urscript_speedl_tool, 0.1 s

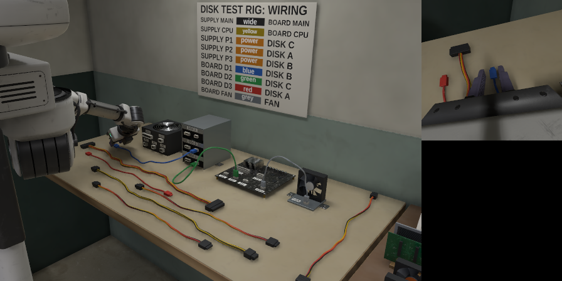R -378 522 1421, -48 63 61, 73 -10 68, 29. Base. Camera 549, 0 34 94, 100 0 0

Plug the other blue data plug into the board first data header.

speedl(in_tool([-0.015, 0.000, 0.027, 0.00, 0.00, 0.00]), a=5)
rq_move(188)
set_base([0.000, 0.000, 0.00])
